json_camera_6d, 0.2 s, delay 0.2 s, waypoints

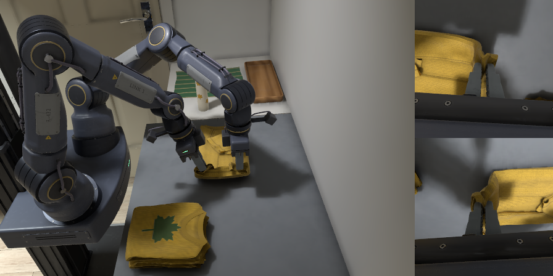R -16 79 1016, 39 73 56, -1 -61 80, 4. L 92 74 1012, 8 80 60, 2 60 -80, 7. Base. Camera 1538, -8 -79 -61
{"right": {"position": [-0.016, 0.079, 1.016], "rotation": [-0.921, 0.317, 0.225, -0.014, -0.606, 0.795], "gripper": 0.004}, "left": {"position": [0.092, 0.074, 1.012], "rotation": [0.997, -0.071, -0.033, 0.016, 0.600, -0.799], "gripper": 0.007}, "base": [0.000, 0.000, 0.000]}

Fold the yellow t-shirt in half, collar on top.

{"right": {"position": [-0.017, 0.056, 1.018], "rotation": [-0.924, 0.311, 0.224, -0.013, -0.611, 0.791], "gripper": 0.000}, "left": {"position": [0.091, 0.052, 1.013], "rotation": [0.997, -0.072, -0.037, 0.015, 0.612, -0.790], "gripper": 0.007}, "base": [0.000, 0.000, 0.000]}
